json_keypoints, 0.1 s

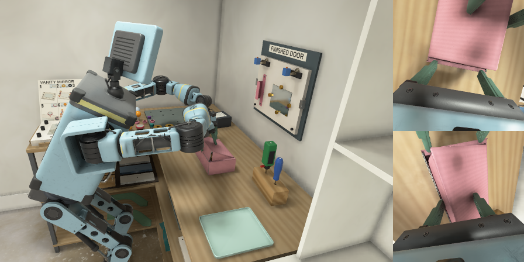R 556 14 925, 35 2 -94, 93 9 35, 67. L 578 132 905, 4 -39 -92, -100 -9 0, 96. Base. Camera 236 -1100 1549, 20 88 -43, 98 -20 4
{"right": {"points": [514.1, 10.6, 1037.4, 514.9, 9.6, 909.7, 596.5, 17.6, 940.1]}, "left": {"points": [573.6, 179.2, 1014.8, 520.6, 126.9, 904.4, 635.9, 137.6, 904.7]}, "base": [0.0, 0.0, 0.000]}

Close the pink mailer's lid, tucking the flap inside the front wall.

{"right": {"points": [547.6, 13.9, 1040.9, 501.2, 8.4, 920.7, 595.4, 17.7, 921.2]}, "left": {"points": [574.7, 178.2, 1006.9, 520.6, 127.1, 896.3, 635.9, 137.9, 895.6]}}
